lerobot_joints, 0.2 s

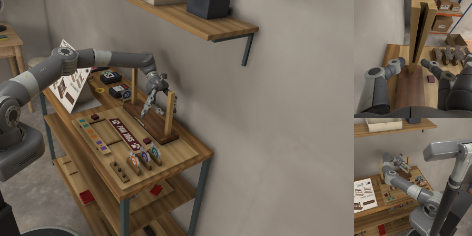R joints -18 84 -75 56 -7 93 153, 667 -323 179, -39 -72 -57, -89 45 4, 40, tips 0 -32 176, 30 123 158, 0 31 178, -30 125 157. Torso joints 826. Base. Camera -377 -841 937, 75 33 -57, 47 -88 10
{"j1.pos": -17.6, "j2.pos": 84.2, "j3.pos": -74.8, "j4.pos": 56.4, "j5.pos": -7.3, "j6.pos": 92.6, "j7.pos": 152.6, "grip.pos": 26, "thumb_x.pos": 0.0, "thumb_y.pos": -32.4, "thumb_z.pos": 176.1, "index_x.pos": 30.3, "index_y.pos": 123.4, "index_z.pos": 157.7, "middle_x.pos": 0.0, "middle_y.pos": 30.6, "middle_z.pos": 177.8, "ring_x.pos": -30.3, "ring_y.pos": 124.9, "ring_z.pos": 156.8, "t1.pos": 826.3, "forward.pos": 0.0, "left.pos": 0.0, "turn_left.pos": 0.0}

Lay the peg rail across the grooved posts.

{"j1.pos": -17.7, "j2.pos": 83.5, "j3.pos": -75.2, "j4.pos": 55.3, "j5.pos": -8.4, "j6.pos": 94.6, "j7.pos": 151.6, "grip.pos": 26, "thumb_x.pos": 0.0, "thumb_y.pos": -32.3, "thumb_z.pos": 176.1, "index_x.pos": 30.3, "index_y.pos": 124.9, "index_z.pos": 157.2, "middle_x.pos": 0.0, "middle_y.pos": 31.3, "middle_z.pos": 177.5, "ring_x.pos": -30.3, "ring_y.pos": 124.7, "ring_z.pos": 157.2, "t1.pos": 826.2, "forward.pos": 0.0, "left.pos": 0.0, "turn_left.pos": 0.0}
